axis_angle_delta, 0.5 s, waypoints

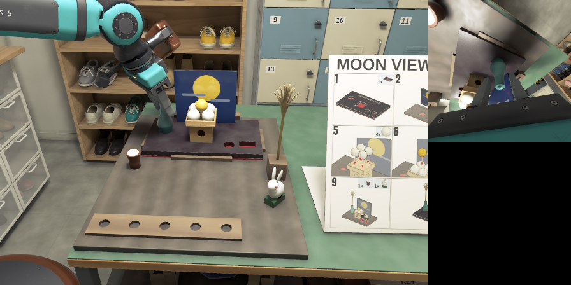R 361 450 90, 19 32 -93, -86 52 0, 39. Camera 729 -166 433, -31 79 -53, 93 36 0

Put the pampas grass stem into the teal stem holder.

position: 0.5 -0.8 3.1; rotation: 0.64 -0.65 -0.41 1.0
